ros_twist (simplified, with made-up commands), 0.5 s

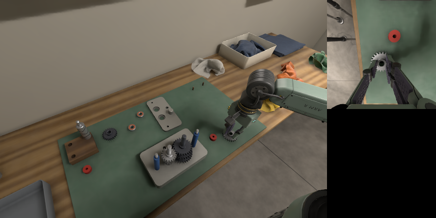R 508 -202 879, 0 0 -100, 100 -2 0, 22. Base. Camera 369 227 1421, 54 -37 -75, -55 -83 1

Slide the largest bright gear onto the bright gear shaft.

twist: {linear: {x: 0.002, y: 0.021, z: 0.104}, angular: {x: 0.00, y: 0.00, z: 0.04}}
gripper: {position: 0.012}
cmd_vel: {linear: {x: 0.000, y: 0.000}, angular: {z: 0.000}}
